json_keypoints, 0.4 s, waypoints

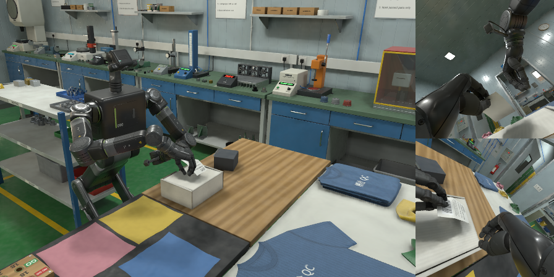R 615 -91 985, 8 10 -99, 64 75 13, 3, tips 15 38 124, 21 56 125, 4 55 126, -13 56 121, -28 58 109. L 521 6 989, 98 5 -20, -20 -1 -98, 0, tips 15 -42 124, 21 -53 125, 4 -53 125, -12 -48 121, -28 -50 109. Base. Camera 1551 -1046 1659, -61 71 -36, 76 65 1
{"right": {"points": [604.8, -103.4, 1104.1, 607.6, -99.4, 983.7, 622.2, -82.3, 986.7], "thumb": [14.6, 37.8, 124.5], "index": [21.1, 55.6, 125.3], "middle": [3.8, 55.3, 125.6], "ring": [-12.8, 56.0, 121.4], "little": [-28.0, 58.5, 109.5]}, "left": {"points": [403.6, 0.3, 1013.6, 518.9, 6.1, 979.3, 522.9, 6.3, 998.9], "thumb": [15.5, -42.0, 124.0], "index": [21.3, -52.7, 125.5], "middle": [3.8, -53.2, 125.0], "ring": [-12.0, -47.8, 120.8], "little": [-27.8, -50.5, 109.2]}, "base": [0.0, 0.0, 0.000]}

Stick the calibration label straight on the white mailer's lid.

{"right": {"points": [607.1, -101.4, 1104.2, 610.1, -97.2, 983.8, 624.4, -80.3, 986.8], "thumb": [14.6, 38.1, 124.4], "index": [21.1, 55.7, 125.6], "middle": [3.8, 55.5, 125.7], "ring": [-12.8, 56.7, 121.4], "little": [-27.9, 59.1, 109.5]}, "left": {"points": [403.9, -5.6, 1010.3, 519.2, 0.0, 975.9, 523.3, 0.1, 995.7], "thumb": [17.1, -52.1, 120.5], "index": [20.5, -44.8, 122.4], "middle": [4.1, -49.3, 123.0], "ring": [-11.9, -47.6, 120.7], "little": [-27.6, -51.0, 109.2]}, "base": [0.1, 0.0, 0.000]}
